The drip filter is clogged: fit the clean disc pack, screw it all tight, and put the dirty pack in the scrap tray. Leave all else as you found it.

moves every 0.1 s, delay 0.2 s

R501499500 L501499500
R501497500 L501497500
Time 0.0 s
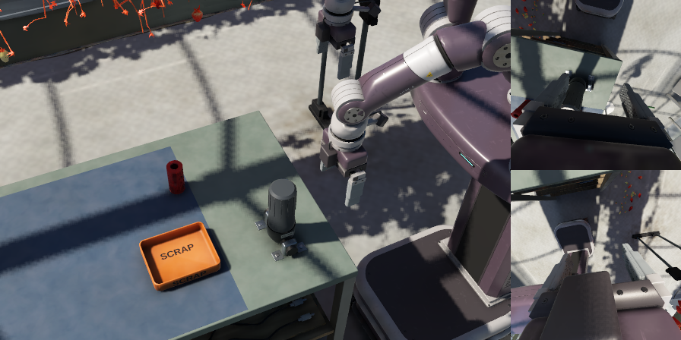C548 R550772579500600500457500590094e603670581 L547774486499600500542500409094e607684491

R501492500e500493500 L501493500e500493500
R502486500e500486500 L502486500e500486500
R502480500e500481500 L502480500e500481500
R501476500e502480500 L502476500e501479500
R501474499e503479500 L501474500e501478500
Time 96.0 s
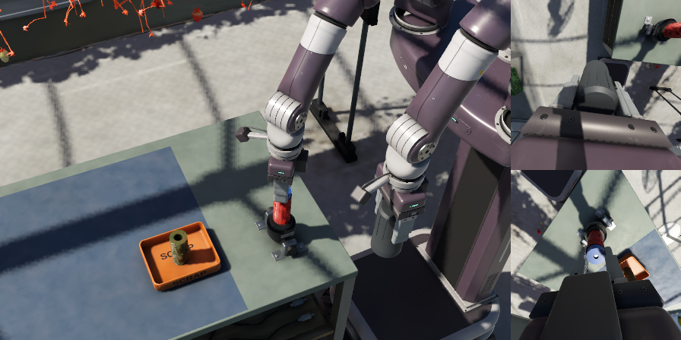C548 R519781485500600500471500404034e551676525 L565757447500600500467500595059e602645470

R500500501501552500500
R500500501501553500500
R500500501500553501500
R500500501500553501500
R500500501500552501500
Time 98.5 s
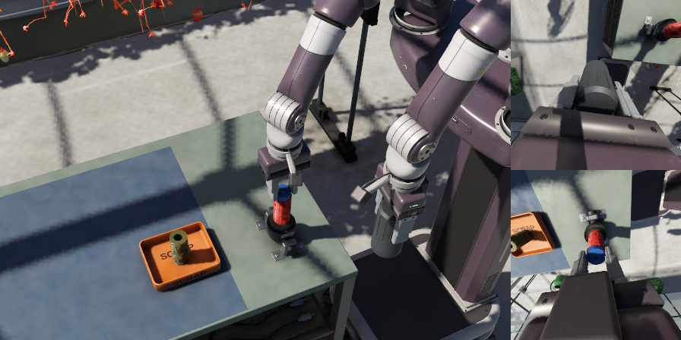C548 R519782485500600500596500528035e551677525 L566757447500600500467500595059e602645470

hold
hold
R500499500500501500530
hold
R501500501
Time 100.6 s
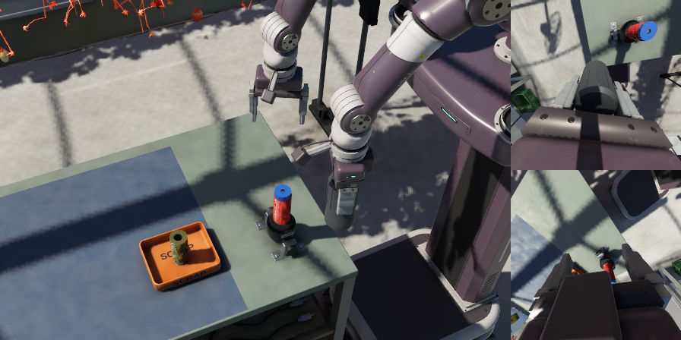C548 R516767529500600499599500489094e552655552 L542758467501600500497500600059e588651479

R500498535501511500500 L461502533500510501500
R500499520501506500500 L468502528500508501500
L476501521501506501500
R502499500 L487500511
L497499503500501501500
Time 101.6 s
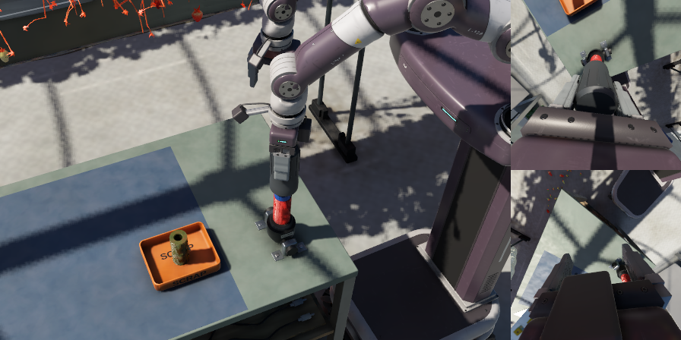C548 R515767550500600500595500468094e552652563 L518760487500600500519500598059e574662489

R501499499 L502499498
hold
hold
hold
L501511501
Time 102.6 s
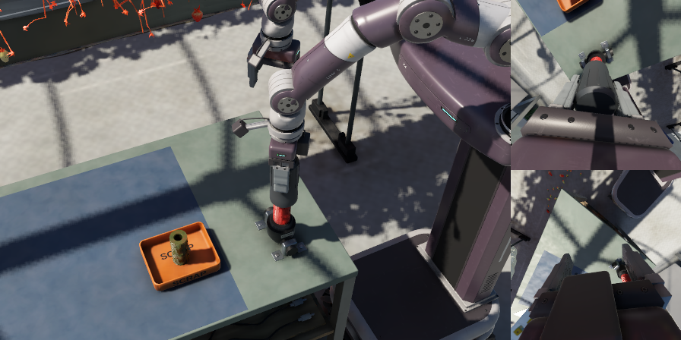C548 R515767550500600500595500468094e552652563 L518771487500600500519500598059e571667489

L501528500
L501519500
L502513500
L502511500
L502506499
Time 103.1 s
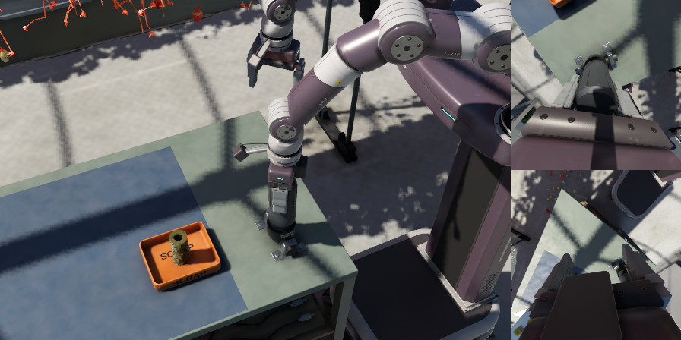C548 R515767550500600500595500468094e552652563 L518787487500600500519500598059e565679489

hold
hold
L502501500500523500500
L502501500500547499500
L502501500501554499500
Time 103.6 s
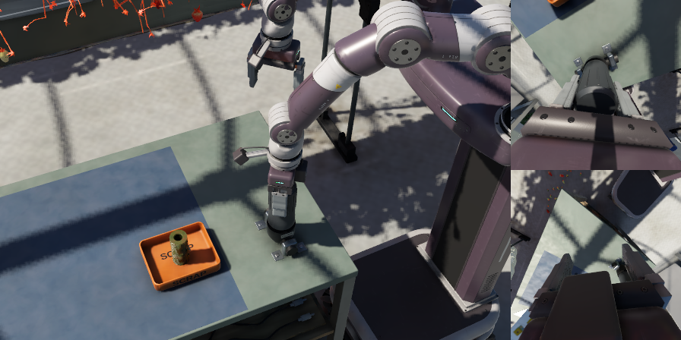C548 R515767550500600500595500468094e552652563 L517789487499600500533500594059e564680489

L502501500501555499500
L502501500501556499500
L502501500501555499500
L502501500501555499500
L502501500501555499500
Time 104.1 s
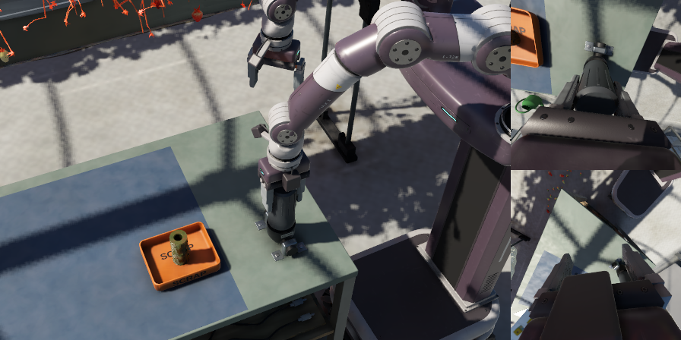C548 R515767550500600500595500468094e552652563 L517789487499600500598501520059e564680489

L503501500500556499500
L503501500500555499500
L503501500500555498500
L503501500500555498500
L503501500500555499500
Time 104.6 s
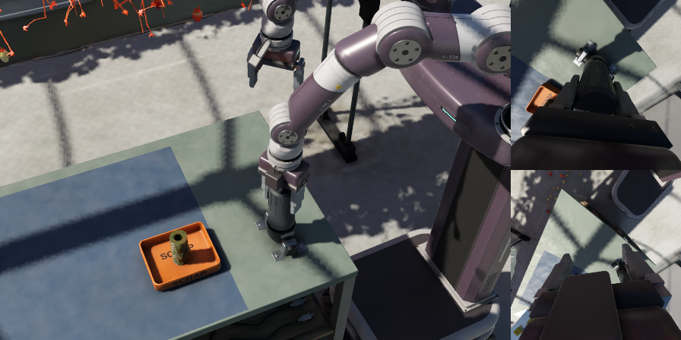C548 R515767550500600500595500468094e552652563 L517789487499600500574501433059e564680489

L503501500500555499500
L502501500500556498500
L502501500500555499500
L502501500500555499500
L502501500499555499500
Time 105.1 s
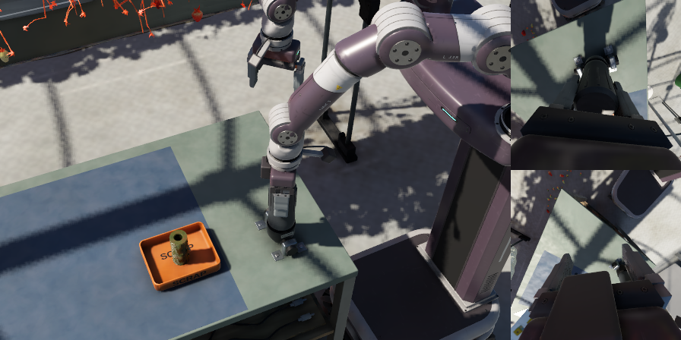C548 R515767550500600500595500468094e552652563 L517789487499600500470500405059e564681488

L502501500499555499500
L502501499499556499500
L502501499499555499500
L502501500499554499500
R501499499 L502501500500554499500
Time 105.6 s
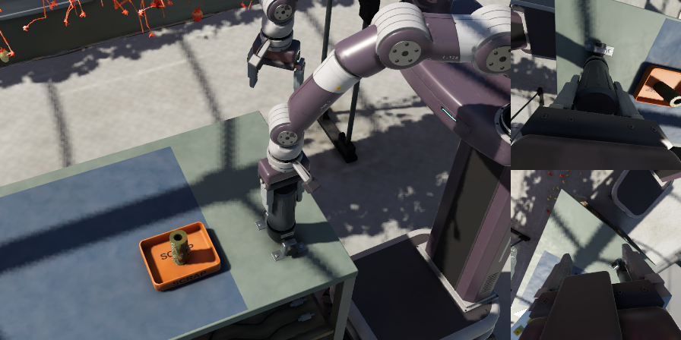C548 R515767550500600500595500468094e552652563 L517789487499600500402500479059e564681488

L502501500500555500500
L502501500500555500500
L502501500500555500500
L502501500500555500500
L502501500500551500500
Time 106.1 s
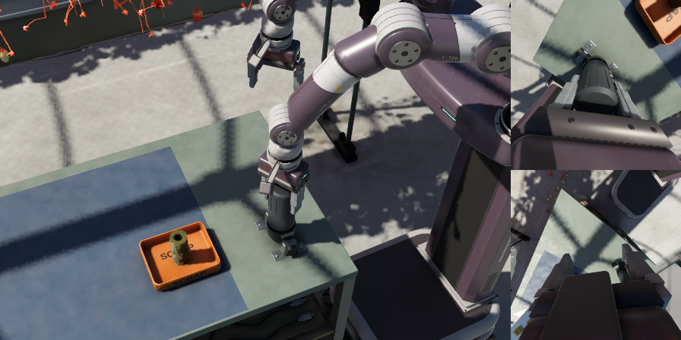C548 R515767550500600500595500468094e552652563 L517789487500600500431500573059e564681488

L502501500500532500500
L502501500500508500511
L502501500500479500500
L502501500500456500500
L501499500499447500500
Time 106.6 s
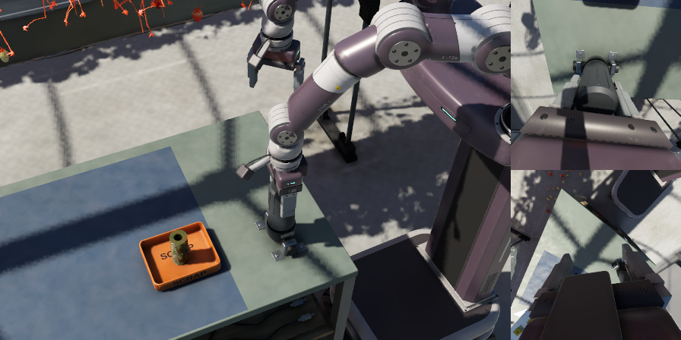C548 R515767550500600500595500468094e552652563 L518790487500600500468500595070e564681489

L501498500499445500500
L501498500500446500500
L501498499500445500500
L502499499499446500500
L502499500499445500500
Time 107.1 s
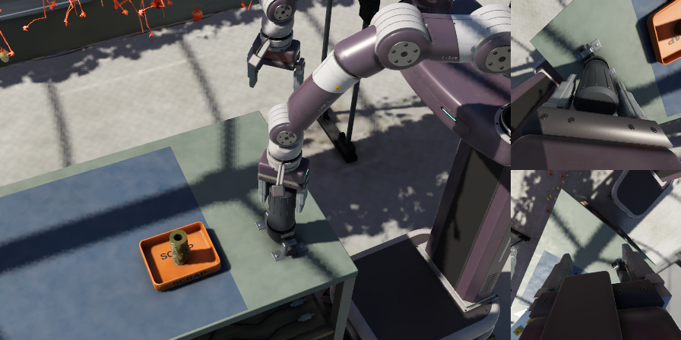C548 R515767550500600500595500468094e552652563 L517790487500600500401500513070e564681489

L501499500500445500500
L501499500500446500500
L502499500499445500500
L502499500499445500500
L501499500500445500500
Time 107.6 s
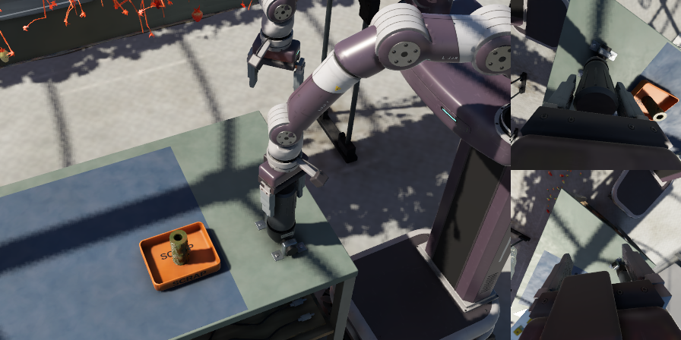C548 R515767550500600500595500468094e552652563 L518789487500600500438500421070e564681489

L501499500500446501500
L501499499499446500500
L501499500500446500500
L501499500500445500500
L502499500500445500500
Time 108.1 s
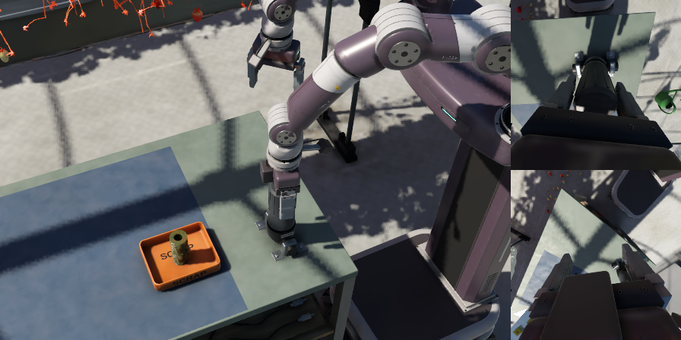C548 R515767550500600500595500468094e552652563 L517789487501600500527500404070e564681489

L502499500499445500500
L501499500499450500500
L501499500500469501500
L501499499500493501475
L501499499500522500500
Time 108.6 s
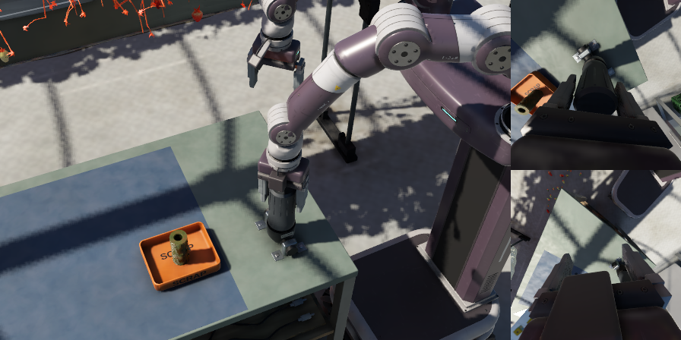C548 R515767550500600500595500468094e552652563 L518789487501600500595499469070e564681489

L501499500500545500500
L502499500501554500500
L502499500501554499500
L502499500500555500500
L502499500500555500500
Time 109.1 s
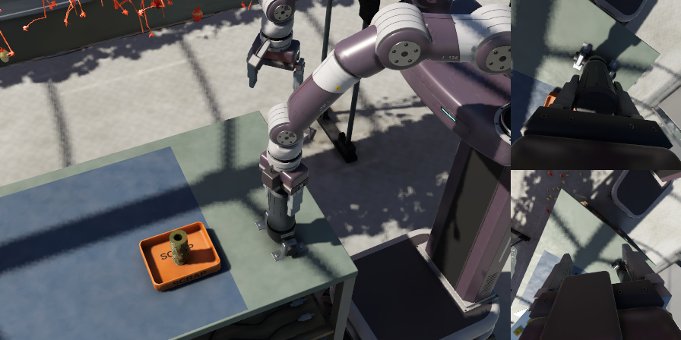C548 R515767550500600500595500468094e552652563 L517789487500600500559500419059e564681489

L502499500501555499500
L502499500501554499500
L502499500501554499500
L502499500501555499500
L502499500501555499500
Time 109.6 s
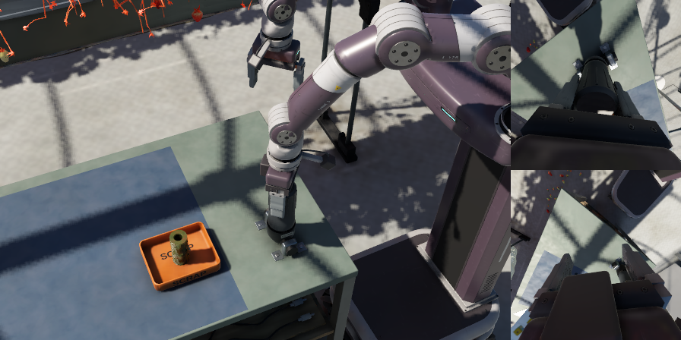C548 R515767550500600500595500468094e552652563 L517789487500600500451499413059e564681489

L502499500501555499500
L502499500501554499500
L503499500500554499500
L503499500500555499500
L502499500500555499500
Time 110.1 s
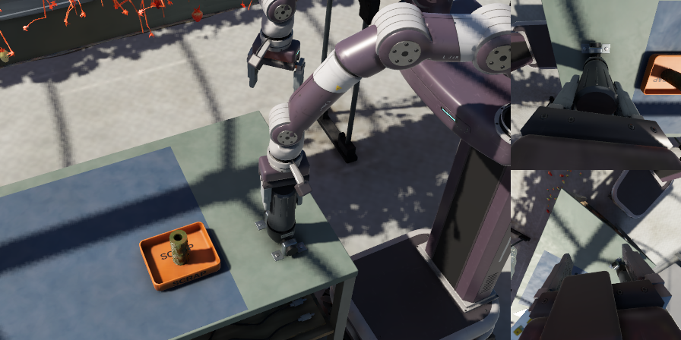C548 R515767550500600500595500468094e552652563 L517790487499600500400499498059e565681489

L502499500500554499500
L503499500500554499500
L502499500500554499500
L502499500500551499500
L502499500500532499500
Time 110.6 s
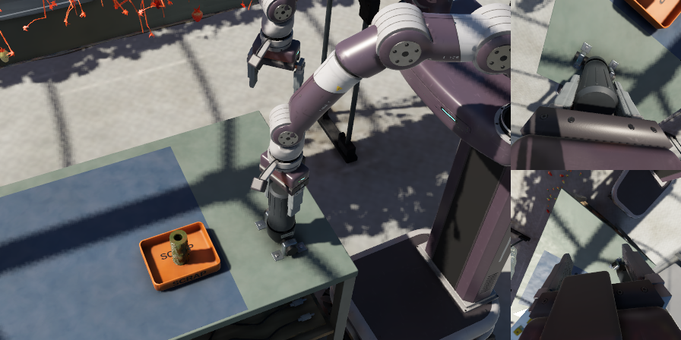C548 R515767550500600500595500468094e552652563 L517790487499600500448499585059e565681489

L502499500500511499500
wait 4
L503499500
hold
hold
L503499500499479499511
L503499500499457499500
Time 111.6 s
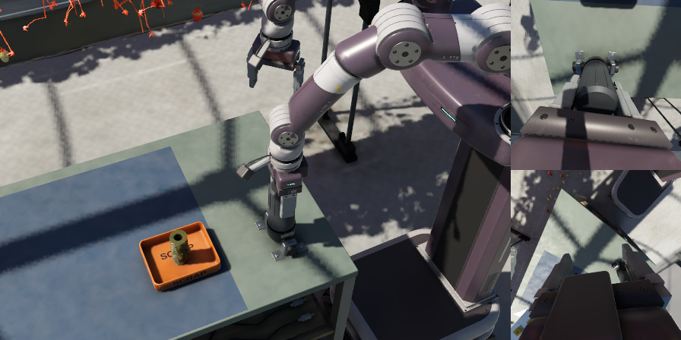C548 R515767550500600500595500468094e552652563 L517790487499600500474499597059e565681488

L503499500500449499500
L501499500500449499500
L501499500499449500500
L501499500499449500500
L501499500500449500500
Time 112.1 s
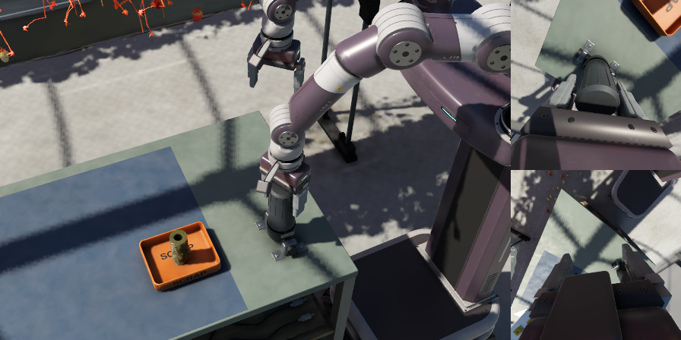C548 R515767550500600500595500468094e552652563 L518790487500600500413500549070e565681489

L501499499500449500500
L501499499499450500500
L501499500499449500500
L501499500500450500500
L501499500500450500500
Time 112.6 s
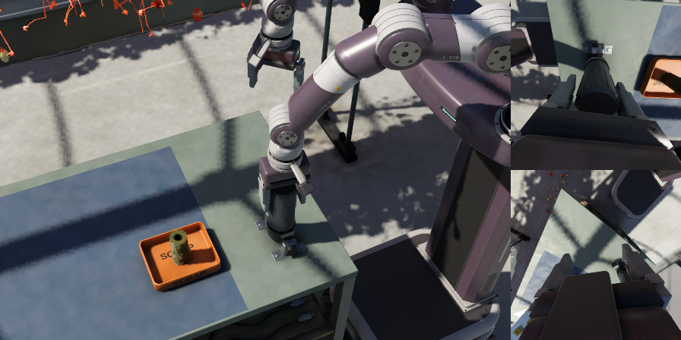C548 R515767550500600500595500468094e552652563 L518790487500600500411500455070e564681489

L501499500500449500500
L501499500499450500500
L502499500499450500500
L502499500500449501500
L501499499500449501500
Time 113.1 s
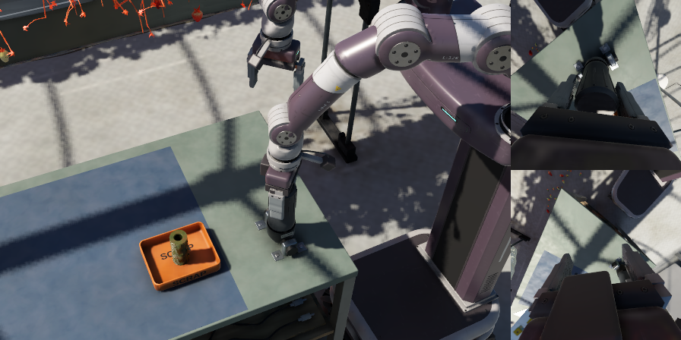C548 R515767550500600500595500468094e552652563 L518790487501600500486500401070e564682489

L501499499500449500500
L501499500500450500500
L501499500499449500500
L501499500499449500500
L501499500500450500500
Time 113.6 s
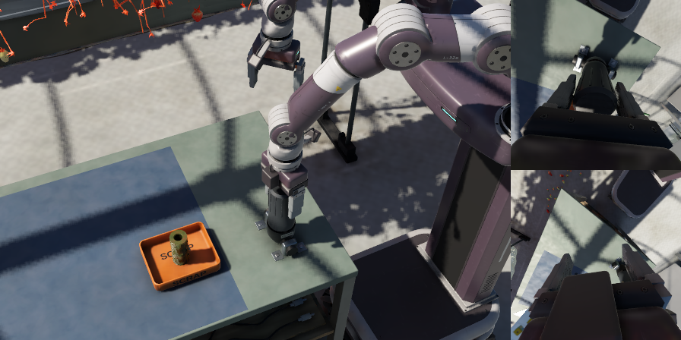C548 R515767550500600500595500468094e552652563 L518790487500600500573500432070e565681489

L502500500500449501500
L502500500500450501500
L501499500500450500500
L501499500499452500500
L501499500499471500500
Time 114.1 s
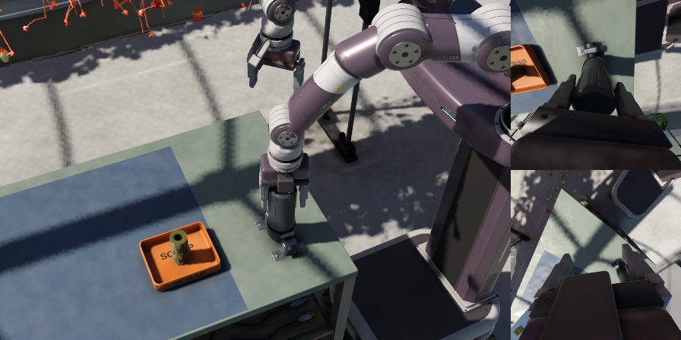C548 R515767550500600500595500468094e552652563 L518790487500600500599500512070e565681489

L501499500500494500475
L501499500501520500500
L502499500501541500500
L503499500501550500500
L503499500501552500500
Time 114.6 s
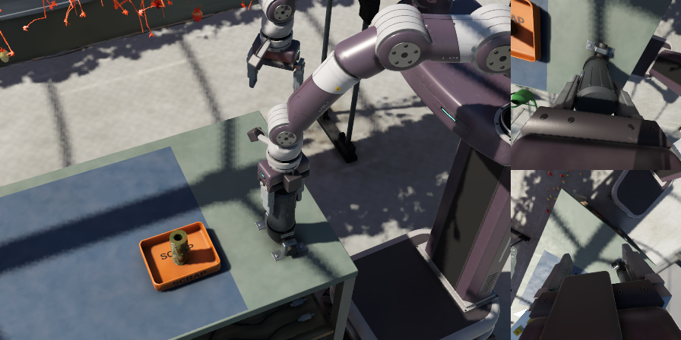C548 R515767550500600500595500468094e552652563 L517790487500600500590500543059e565681489

L503499500501552500500
L503499501501552499500
L503499501501551499500
L503499501501552499500
L503499501501552499500
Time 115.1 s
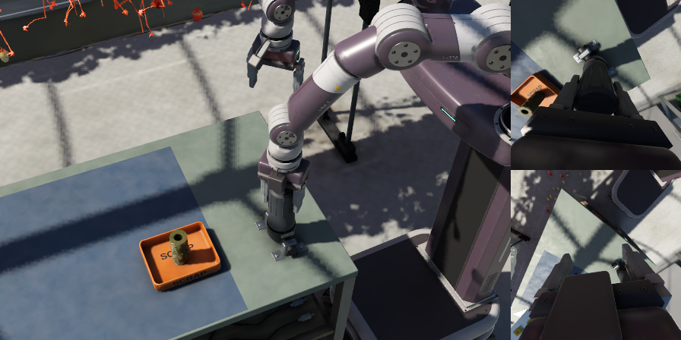C548 R515767550500600500595500468094e552652563 L517790487500600500582500443059e565681489

L503499500501551499500
L503499500501551499500
L503499501501552499500
L503499501500551498500
L503499501500551498500
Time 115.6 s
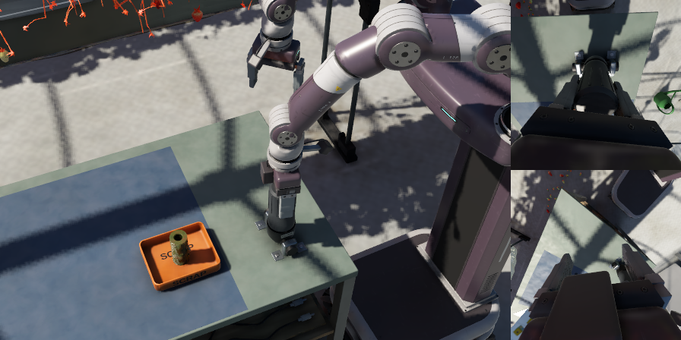C548 R515767550500600500595500468094e552652563 L517790487499600500509500400059e565681489

L503499500500551499500
L503499500500551499500
L503499500500552499500
L503499501500551499500
L503499501500551499500
